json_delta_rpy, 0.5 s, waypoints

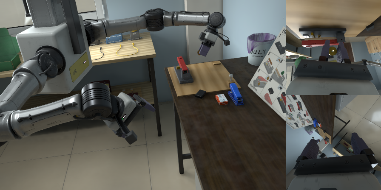R 470 -470 202, 41 58 -70, -62 -38 -68, 94. L 634 275 128, -44 -30 -85, 23 -95 21, 23. Base. Camera 689 -1190 669, -23 86 -46, 97 20 -12

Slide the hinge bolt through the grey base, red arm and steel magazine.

{"right": {"position": {"x": 112.1, "y": 70.6, "z": -41.3}, "rotation": {"roll": 30.0, "pitch": 10.2, "yaw": -14.2}}, "left": {"position": {"x": 0.5, "y": 0.5, "z": 0.1}, "grip": 0.00}, "base": {"forward": 0.1, "left": -0.1, "turn_left": 0.0}}
